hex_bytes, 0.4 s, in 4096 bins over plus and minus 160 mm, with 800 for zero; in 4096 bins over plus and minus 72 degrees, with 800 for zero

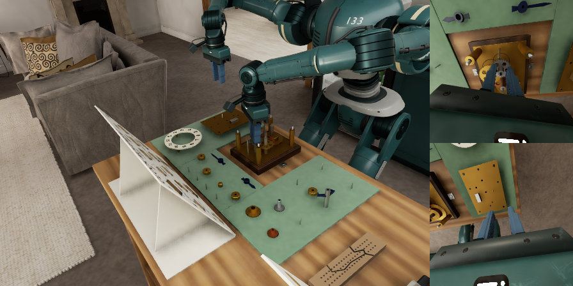R -30 452 1089, 1 100 0, -56 0 83, 28. L 72 543 818, 0 100 0, -25 0 97, 21. Base. Camera 621, -6 56 83, 99 10 0

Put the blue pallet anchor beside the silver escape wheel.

800800800800800800BF38008007CE800800800B56800800800
